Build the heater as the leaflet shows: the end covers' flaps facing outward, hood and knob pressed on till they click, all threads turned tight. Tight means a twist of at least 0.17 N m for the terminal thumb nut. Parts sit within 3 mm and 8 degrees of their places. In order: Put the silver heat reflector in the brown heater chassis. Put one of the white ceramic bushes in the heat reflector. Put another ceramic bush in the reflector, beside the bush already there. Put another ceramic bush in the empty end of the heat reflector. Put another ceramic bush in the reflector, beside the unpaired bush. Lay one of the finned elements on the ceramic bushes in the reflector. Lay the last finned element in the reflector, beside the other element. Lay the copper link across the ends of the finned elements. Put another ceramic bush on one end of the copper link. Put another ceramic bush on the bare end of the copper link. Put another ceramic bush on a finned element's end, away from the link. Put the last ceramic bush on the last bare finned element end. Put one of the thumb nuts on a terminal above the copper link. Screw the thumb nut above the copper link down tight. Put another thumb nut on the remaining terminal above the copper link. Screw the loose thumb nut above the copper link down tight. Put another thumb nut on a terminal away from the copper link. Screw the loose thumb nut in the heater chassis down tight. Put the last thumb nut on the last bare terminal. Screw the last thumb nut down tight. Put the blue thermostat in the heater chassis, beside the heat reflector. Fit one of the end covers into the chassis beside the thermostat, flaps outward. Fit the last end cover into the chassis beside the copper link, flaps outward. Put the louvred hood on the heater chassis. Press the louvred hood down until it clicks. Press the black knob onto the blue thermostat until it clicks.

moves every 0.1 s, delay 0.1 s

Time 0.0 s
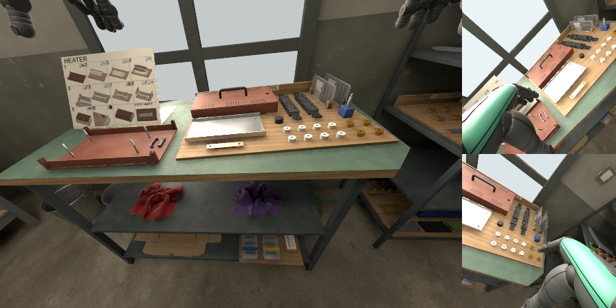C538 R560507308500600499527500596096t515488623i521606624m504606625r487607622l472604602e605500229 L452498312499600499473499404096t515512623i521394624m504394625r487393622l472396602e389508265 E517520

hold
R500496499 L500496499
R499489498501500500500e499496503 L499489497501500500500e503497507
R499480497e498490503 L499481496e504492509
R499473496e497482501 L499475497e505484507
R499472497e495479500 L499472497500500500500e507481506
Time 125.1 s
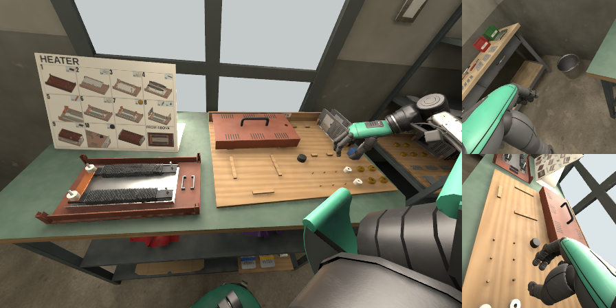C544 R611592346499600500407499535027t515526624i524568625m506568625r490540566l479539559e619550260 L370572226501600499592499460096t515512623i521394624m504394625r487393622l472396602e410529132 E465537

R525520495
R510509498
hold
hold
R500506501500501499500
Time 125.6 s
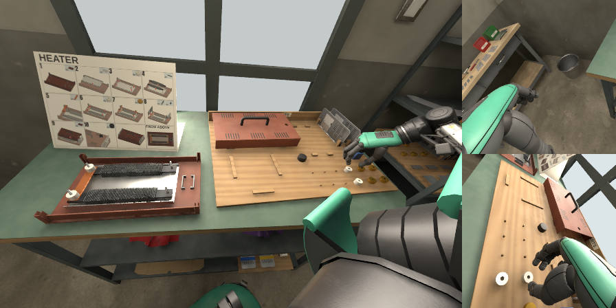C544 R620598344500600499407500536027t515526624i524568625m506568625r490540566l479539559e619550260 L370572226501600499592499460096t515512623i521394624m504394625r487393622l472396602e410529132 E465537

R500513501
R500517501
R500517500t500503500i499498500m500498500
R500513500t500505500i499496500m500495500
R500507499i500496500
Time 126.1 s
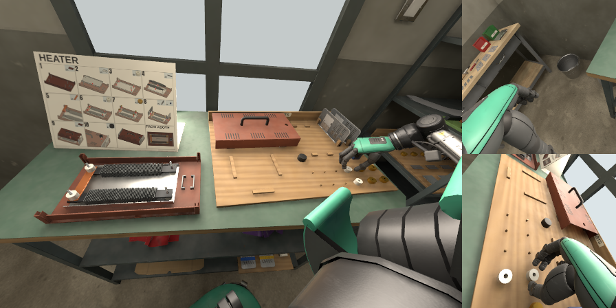C544 R620605344501600499407501536025t515527624i524567625m506567625r490540566l479539559e619551260 L370572226501600499592499460096t515512623i521394624m504394625r487393622l472396602e410529132 E465537

R500503500t500504500i500496500m500495500
Rt500504500i500496500m500495500
Rt500504500i500496500m500495500
R500500500t500501500i500499500m500499500
Rt501505498i500498499m500499499
Rt501510497i499497499m500497498r500500497l500500498
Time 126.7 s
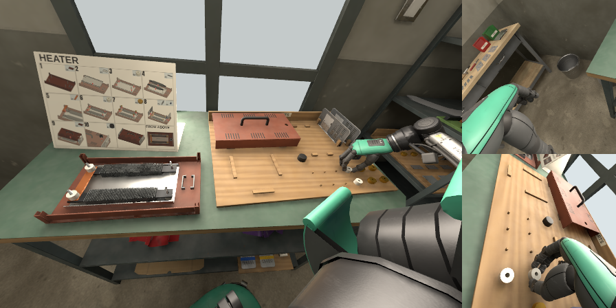C544 R620606344501600500407501537016t515531625i524562626m507561626r490540566l479539559e619551261 L370572226501600499592499460096t515512623i521394624m504394625r487393622l472396602e410529132 E465537

Rt501512496i499495498m499495497
Rr500500497l501500497
R500497500i499494498r500500497
R500491500l501501498e500500500
R500488500r500500497l500500498e499502498
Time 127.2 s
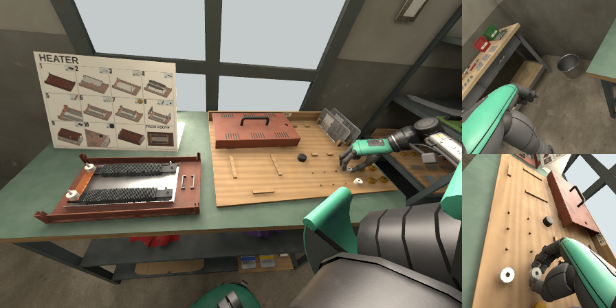C544 R620606344501600499407501537013t515533624i524562625m506561625r490540562l479539556e619551260 L370572226501600499592499460096t515512623i521394624m504394625r487393622l472396602e410529132 E465537

R500490500r500500497l500500498e500500500
R492484498500499500500
R479469495500497500500r500501497l500501498
R462464491500493500500e502496488
R447472487500489500500e501500490
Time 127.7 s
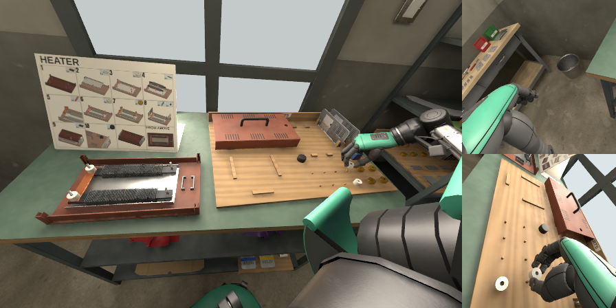C544 R616597344501600500406501535013t515533624i524562625m506561625r490540559l479540553e619550258 L370572226501600498592499460096t515512623i521394624m504394625r487393622l472396602e410529132 E465537

R438482486500484500500m500495499r500501499l500501499e500501495
R435490485499480500500e500500502
R434494485499475501500e500498509
R434499485499472501500t500510497r499501499l500501499e499498518
R433498485500469501500e498495525
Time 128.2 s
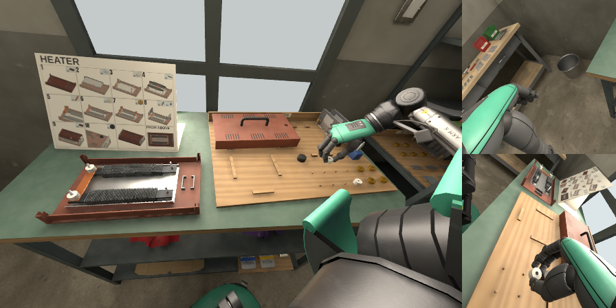C544 R585588336502600500400502504013t515533624i524562625m506561625r490541557l478541552e619549257 L370572226501600498592498460096t515512623i521394624m504394625r487393622l472396602e410529133 E465537

R433500485500467501500e496493533
R433500484499466501500e493489541
R433500484499465501500e487486550
R433500485499464501500e481482556
R433500485500464501500
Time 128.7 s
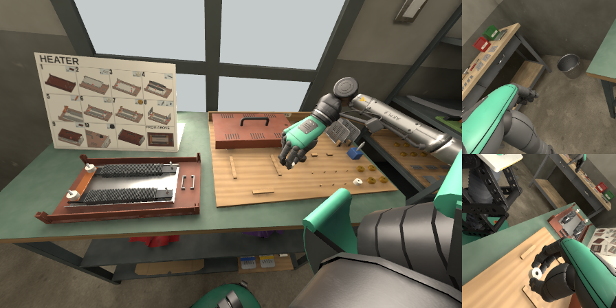C544 R554588329502600500411502454013t515533624i524562625m506561625r490542556l478542551e616545276 L370572226501600499592499460096t515512623i521394624m504394625r487393622l472396602e410529132 E465537

R433500485500465501500
R433500485500465501500
R433500484499467501500
R433500484499469501500t499509498r500501500e435475552
R433500485500472501500
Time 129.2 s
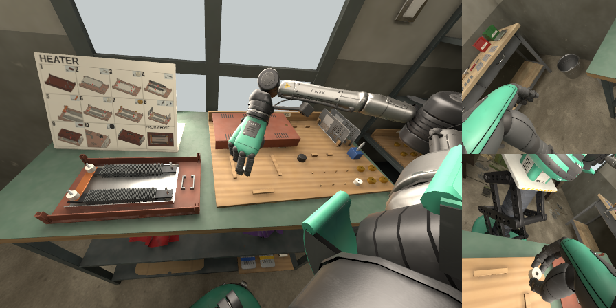C544 R516588319501600500462501408013t515533624i524562625m506561625r490542556l478542551e596532307 L370572226501600498592499460096t515512623i521394624m504394625r487393622l472396602e410529132 E465537

R433500486500475501500
R432500485500478501500
R432500485500482501500
R437503485500488501500t501510497
R446509487500493502500e444500501
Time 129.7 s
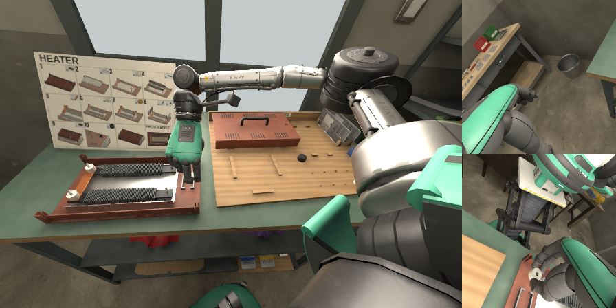C544 R482588311501600500504500400014t514532624i524562625m506561625r490543556l478542551e557525324 L370572226501600498592499460096t515512623i521394624m504394625r487393622l472396602e410529132 E465537

R463511492501496502500e460503499
R483510497e481503499
R496507500
hold
hold
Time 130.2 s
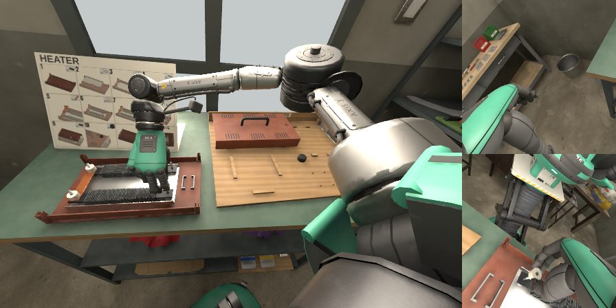C544 R466592308500600500512500401014t514533624i524562625m506561625r490543556l478542551e539527324 L370572226501600499592499460096t515512623i521394624m504394625r487393622l472396602e410529132 E465537

R500500500
hold
hold
R499501500
R499502500
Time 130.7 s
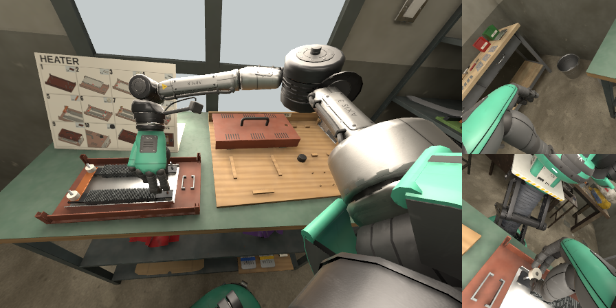C544 R466593308500600500511500401014t514533624i524562625m506561625r490543556l478542551e540527324 L370572226501600499592499460096t515512623i521394624m504394625r487393622l472396602e410529132 E465537

R500504499
R500505500t502510497m500494497
R500506500
R500506500
hold
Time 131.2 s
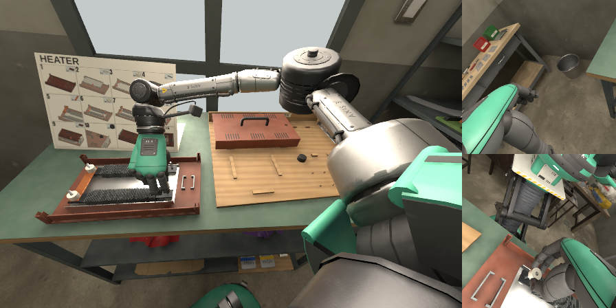C544 R465595308500600500511500401013t515532624i524562625m506560625r490543556l478542551e539528324 L370572226501600499592499460096t515512623i521394624m504394625r487393622l472396602e410529132 E465537

R500501500
hold
hold
R501510500499500500500
R502519501498500500500t500508498i499496499m500497499
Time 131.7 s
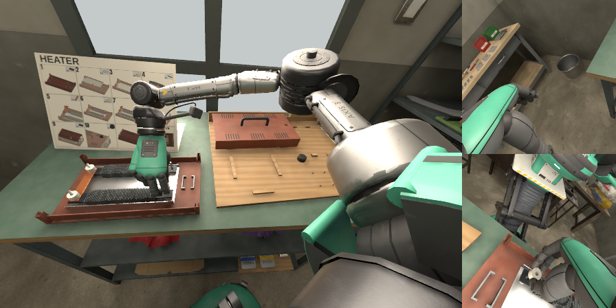C544 R465596308499600500511500401013t515532624i524562625m506560625r490543556l478542551e539528324 L370572226501600499592499460096t515512623i521394624m504394625r487393622l472396602e410529132 E465537

R501517501t500503500i500499500m500499500
R500508500499500500500t500499500i500501500m500501500
Rt500499500i500501500m500501500
Rt500498500i500502500m500502500
Rt500498500i500503500m500503500
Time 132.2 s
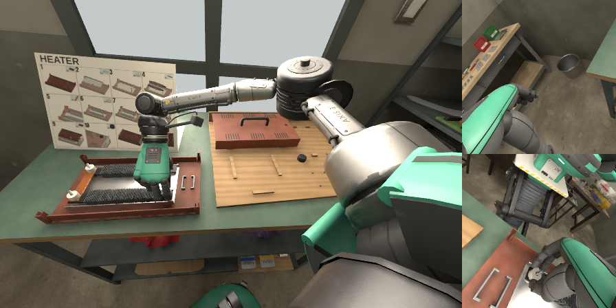C544 R466602308500600498511498401017t515530625i524563625m506562625r490543556l478542551e538531324 L370572226501600499592499460096t515512623i521394624m504394625r487393622l472396602e410529132 E465537

Rt500497500i500503500m500503500
Ri500501500m500503500r500499501l500499501
R500497500i500501500r500500503l500500503
R500485500m500502500r500499504l500499504
R504473501t501498500i500502500m500502500r500498507l501498506
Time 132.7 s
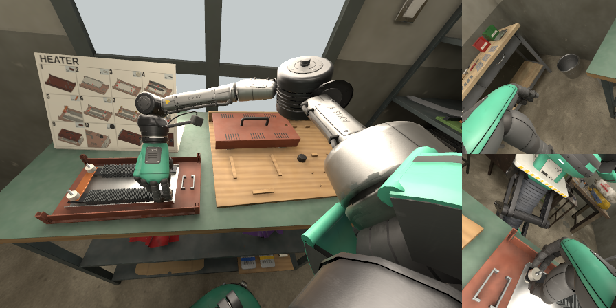C544 R466601308500600498511498401023t514528625i524566625m506566625r490542558l478542553e538531324 L370572226501600499592499460096t515512623i521394624m504394625r487393622l472396602e410529132 E465537

R522473503500502500500
R542482506500505500500r500499504l501499502
R557491508500508500500r500500502l500500502
R564497509500512499500r500500502
R567500509500516499500e574502482
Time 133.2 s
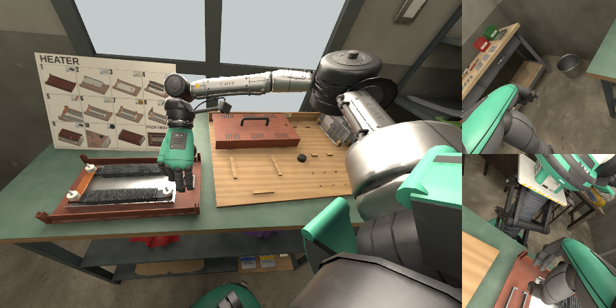C544 R484591310499600499503499400027t515526625i524568625m506567625r490540565l478540558e556527324 L370572226501600499592499460096t515512623i521394624m504394625r487393622l472396602e410529132 E465537

R567500509499519499500l501500501
R566500509499522499500
R566500509500525499500
R567500509500527499500
R567500509500529499500
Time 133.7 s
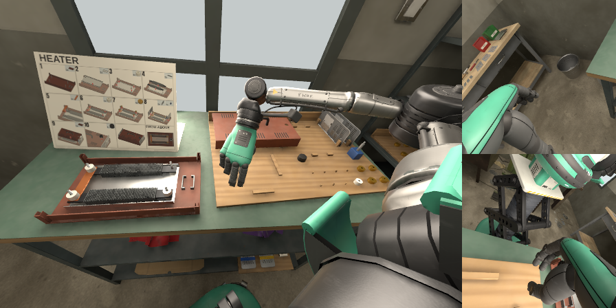C544 R518591315499600499465499407027t515526625i524568625m506567625r490540566l479540559e595532308 L370572226501600499592499460096t515512623i521394624m504394625r487393622l472396602e410529132 E465537

R567500509499530499500
R567500509499531498500e535525433
R567500510500531498500e524524437
R566501510500531498500e516519442
R567501509499531498500e510513448
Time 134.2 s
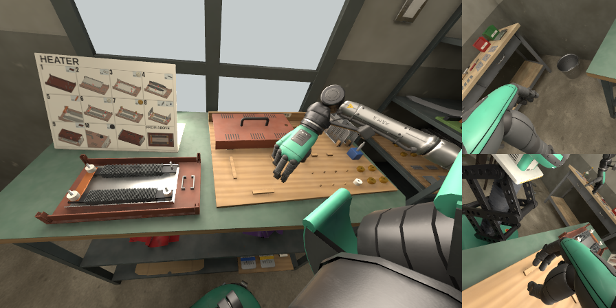C544 R552591321499600500421499439027t515526625i524568625m506567625r490540566l479540559e617546275 L370572226501600499592499460096t515512623i521394624m504394625r487393622l472396602e410529132 E465537

R567500509500530499500e505509456
R567500509500528499500e502507464
R567501509500526498500e501502473
R567501510500523498500e500501483
R567500510500521499500e500500489
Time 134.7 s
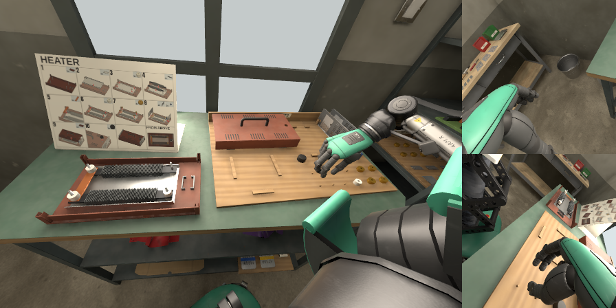C544 R587591326500600499401500485027t515526625i524568625m506567625r490540566l479540559e619551253 L370572226501600499592499460096t515512623i521394624m504394625r487393622l472396602e410529133 E465537

R567502510500518499500e500499497
R565506509500514499500e501497506
R556514508500509499500e501496512
R542521506500505499500e500500513
R524516504
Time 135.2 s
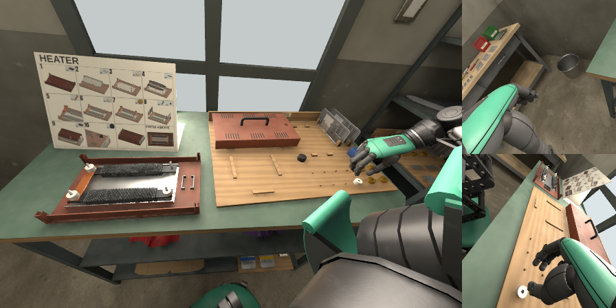C544 R616594330499600499400500509027t515526625i524568625m506567625r490540566l479540559e620550252 L370572226501600499592499460096t515512623i521394624m504394625r487393622l472396602e410529132 E465537

hold
hold
hold
R500507500500500499500
R501514501
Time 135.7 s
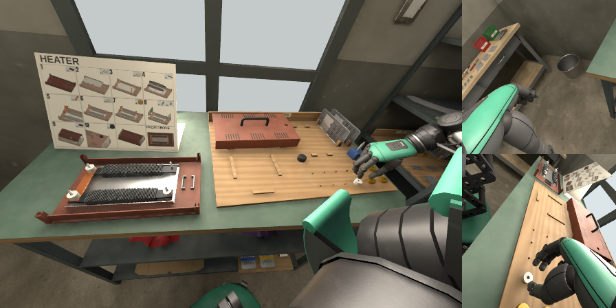C544 R622598331501600499401501511027t515526625i524568625m506567625r490540566l479540559e620550255 L370572226501600499592499460096t515512623i521394624m504394625r487393622l472396602e410529132 E465537

R501518501500500499500
R500517500t500503500i500498500m500497500
R499512499t500506500i500496500m500495500
R500506500i500496500
R500503500t500505500i500496500m501495500
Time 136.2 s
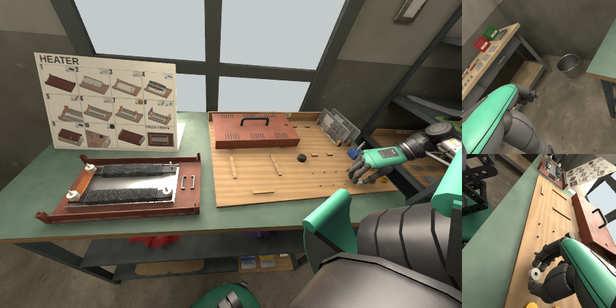C544 R622606331502600499401502511022t515528625i524566625m506565625r490540566l479540559e619551255 L370572226501600499592499460096t515512623i521394624m504394625r487393622l472396602e410529132 E465537

R500502500t500505500i500496500m501495500
Rt499500500i500496500m501500500
Ri500495500
Rt500505499i500499500m499497499
Rt501511497i499498499m499494498r500500498l500500498
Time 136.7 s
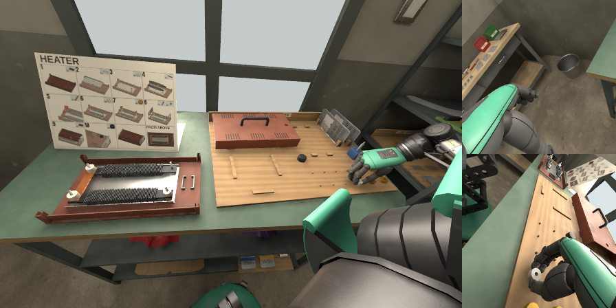C544 R622607331502600499401502511016t515530625i524561626m507562625r490540566l479540559e619551255 L370572226501600499592499460096t515512623i521394624m504394625r487393622l472396602e410529132 E465537

R500499500t501508498i499500499m499496499r500500497
R500494500t501508498i499498499m500496499l500500497
R500489500t501508498i499497499r500500497
R500489500t501509498i499496499m500495498r500500497l501501498e500500500
R497489500l501501498e500502500
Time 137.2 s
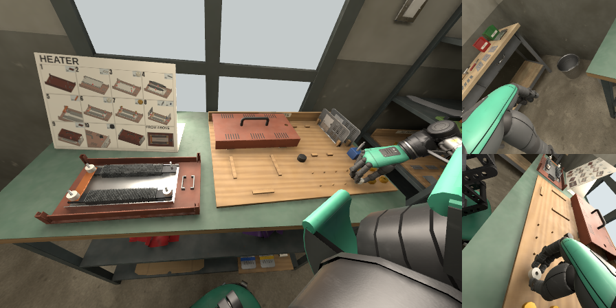C544 R622604331502600499401502511014t515532625i524562625m506562626r490540563l479540557e619551254 L370572226501600499592499460096t515512623i521394624m504394625r487393622l472396602e410529132 E465537

R485477501500498500500r500500497l501501498e500499496
R470465500500496500500
R453466500500492500500r500501497l500500498
R441477499500488500500t500509497i500495499l500500498e501497501
R434487500500484501500t500511497m500494498r500501498l500500498e500500509
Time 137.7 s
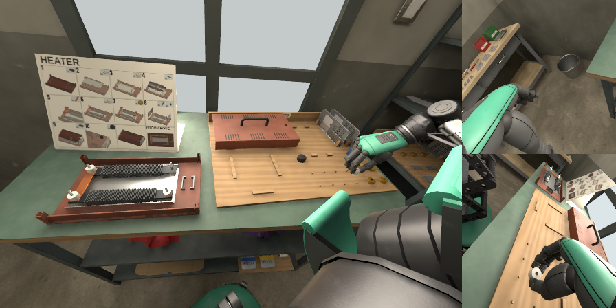C544 R607591331502600500400502502014t515533625i523562625m506561626r490541559l479541553e620549253 L370572226501600499592499460096t515512623i521394624m504394625r487393622l472396602e410529133 E465537

R432493501500480501500t501512496i499494498r500501498l500501498e499499518
R432496501500477501500m500493497e499496525
R432498500500475501500r500501499e497494533
R431500499499473501500r499502499e494493541
R431499501500471501500e490488549
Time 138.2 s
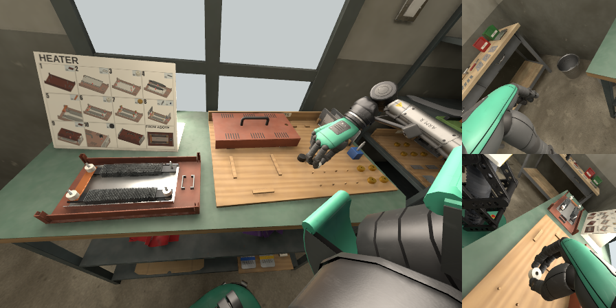C544 R572588330502600501407502464013t515533624i524561625m506561625r490542556l478542551e619547263 L370572226501600499592499460096t515512623i521394624m504394625r487393622l472396602e410529132 E465537

R431500501500470501500e484484555
R432501500500469501500e477482559
R432500500500469501500
R431500500500469501500
R431499501500469501500
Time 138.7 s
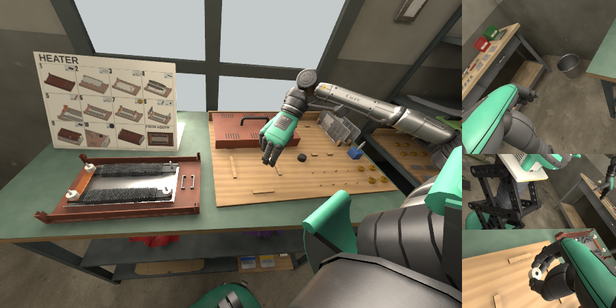C544 R537588330501600501440501420013t515533624i524561625m506561625r489543556l478542551e609539291 L370572226501600498592499460096t515512623i521394624m504394625r487393622l472396602e410529132 E465537

R432500501500470501500e442476554
R431500500500473501500e434478547
R431500500500475501500
R432500500500477501500
R432500500501479501500
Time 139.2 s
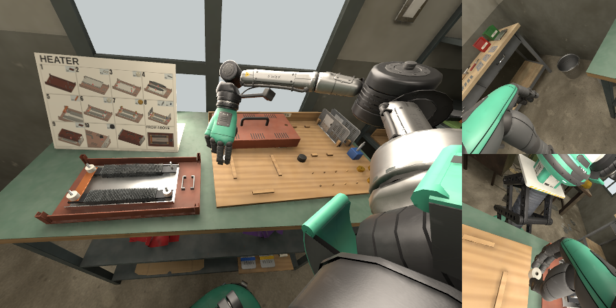C544 R501588330501600500486500401013t515533624i524561625m506561625r489543556l478542551e577528318 L370572226501600499592499460096t515512623i521394624m504394625r487393622l472396602e410529132 E465537

R432500500501483501500
R433501500501487501500
R441505500501492501500
R452510501501495501500
R473511501
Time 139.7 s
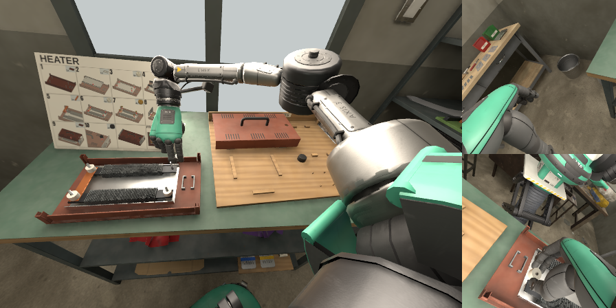C544 R468590330501600500511500401013t515533624i524561625m506561625r489543556l478542551e539528324 L370572226501600498592499460096t515512623i521394624m504394625r487393622l472396602e410529132 E465537

R491508501
R500503502
Rt500508498i499497499m500496498
R500500501
hold
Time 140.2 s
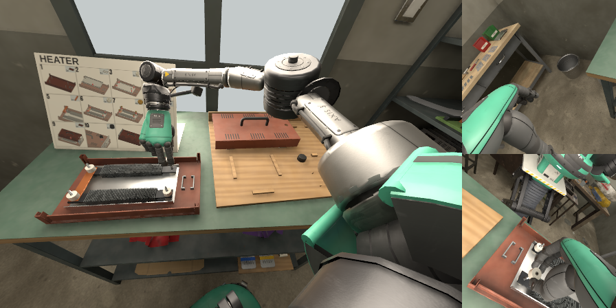C544 R463593330500600501512501401014t515533624i524562625m506561625r489543556l478542551e531530323 L370572226501600499592499460096t515512623i521394624m504394625r487393622l472396602e410529132 E465537

hold
R500500500
R500501500
R499503500
R499505500
R500506500
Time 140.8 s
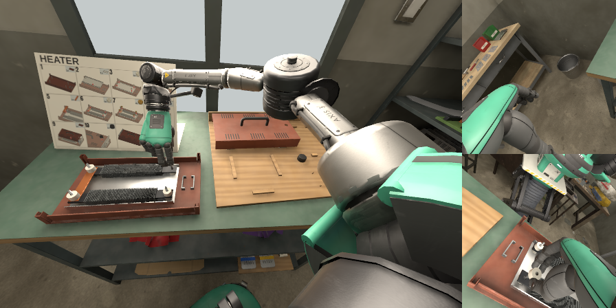C544 R463594330500600501512501401014t515532625i523562625m506561625r489543556l478542551e531531323 L370572226501600499592499460096t515512623i521394624m504394625r487393622l472396602e410529132 E465537

R501505500
R501504500
hold
R500501500
hold
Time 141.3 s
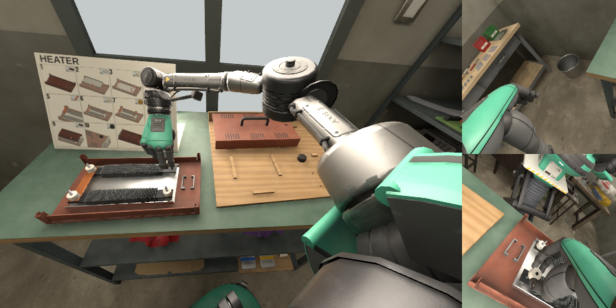C544 R463596330500600501512501401014t515532625i523562625m506561625r489543556l478542551e531532323 L370572226501600499592499460096t515512623i521394624m504394625r487393622l472396602e410529132 E465537

hold
R500510500499500500500
R500519500498500499500t500506498i500497499m500497499
R501517500t500502500i500499500m500499500
R500507500t500499500i500501500m500501500
R500502500t500499500i500502500m500501500e501497499
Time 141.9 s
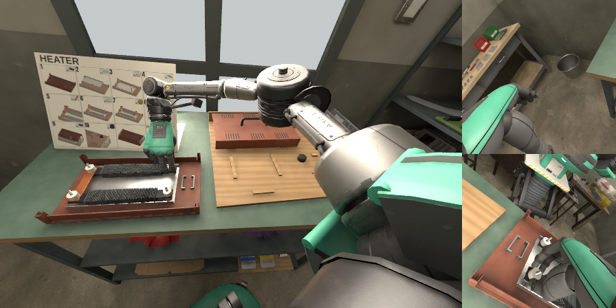C544 R463602330501600499512499401015t515532625i524562625m506562626r489543556l478542551e529535322 L370572226501600499592499460096t515512623i521394624m504394625r487393622l472396602e410529132 E465537

Rt500498500i500502500m500502500
Rt500498500i500503500m500503500
Rt500496500i500504500m500504500
Ri500502500r500499502l500499501
Rr500498504l501498503
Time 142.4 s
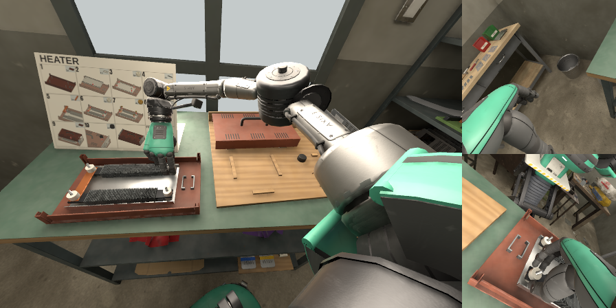C544 R463602330501600499512499401023t515528625i524566625m506566625r489543556l478542551e529534322 L370572226501600499592499460096t515512623i521394624m504394625r487393622l472396602e410529132 E465537

R500497500r501497505l501498506
R500485500r500499506l501498504
R504473500t500498500i500502500m500502500r500500504l500500502
R524473502500503500500i500503500r500501503l500500502
R547481504500506500500m500502500r500500502l500500502
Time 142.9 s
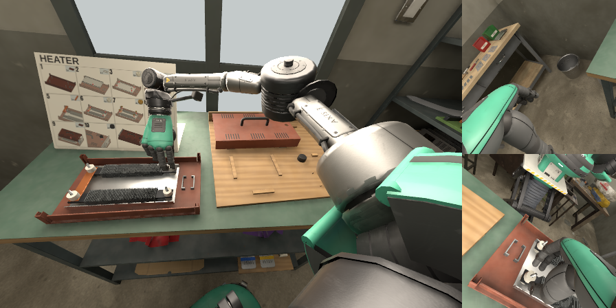C544 R464595330501600499512499401026t515526625i524567625m506568625r490541563l478539556e530532323 L370572226501600499592499460096t515512623i521394624m504394625r487393622l472396602e410529132 E465537

R564491506499511500500r500500502
R571497507499515500500l500500502
R572500507499521500500r500499501
R572500506500525500500r500499501e580501478
R573500506500529499500
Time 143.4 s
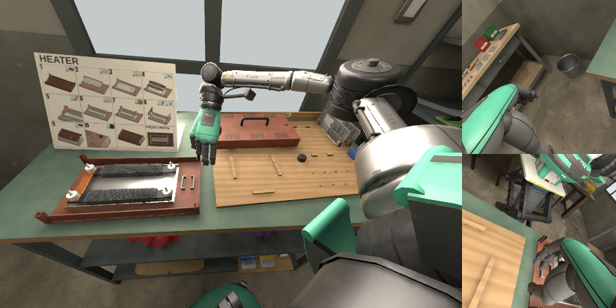C544 R494592333500600499489499401029t515525625i524569625m506569626r490541565l478539559e565529322 L370572226501600499592499460096t515512623i521394624m504394625r487393622l472396602e410529132 E465537

R573499505499532499500
R572500506499535499500l501500500
R571500506499537500500
R571500506500538500500
R572500506500539499500e541524436
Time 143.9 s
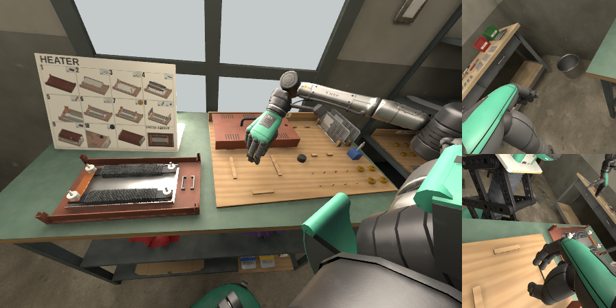C544 R535592337499600500430499429029t515525625i524569625m506569626r490540566l479539559e603536300 L370572226501600499592499460096t515512623i521394624m504394625r487393622l472396602e410529132 E465537

R572500506499540499500e530524439
R571500506499540499500e521520444
R572500507500539499500e515513447
R572501507500537499500e509511455
R571499506500535499500e505508462
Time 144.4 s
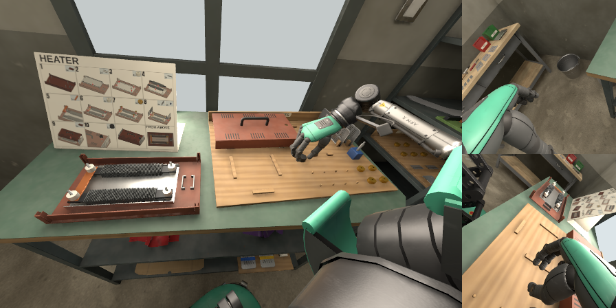C544 R573591340499600500400499493029t515525625i524569625m506569626r490540566l479539559e618546268 L370572226501600499592499460096t515512623i521394624m504394625r487393622l472396602e410529132 E465537

R571499507500533499500e503504470
R572500507500530499500e502500480
R572501507500526499500e500500489
R571501507500521499500e500499498
R569504508500517499500e499498507
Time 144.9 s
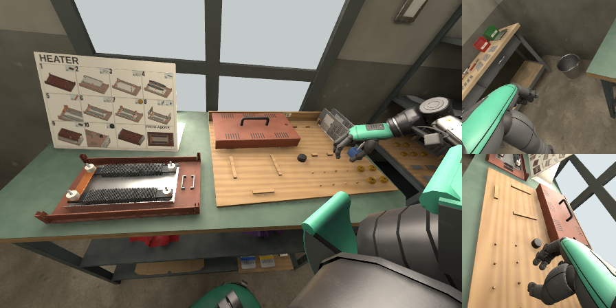C544 R611591344499600499411500546029t515525625i524569625m506569626r490540566l479539559e620548254 L370572226501600499592499460096t515512623i521394624m504394625r487393622l472396602e410529132 E465537

R559514507500511498500e499498514
R545521506501506498500e498502515
R525516504e499501512
R508506502500500499500e499501505
Re500499502
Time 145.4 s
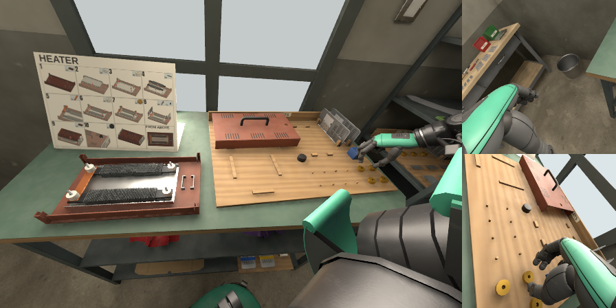C544 R634598346500600500419500559029t515525625i524569625m506569626r490540566l479539559e619549260 L370572226501600499592499460096t515512623i521394624m504394625r487393622l472396602e410529132 E465537

hold
R499500501
R500507502
R499513503
R499517502
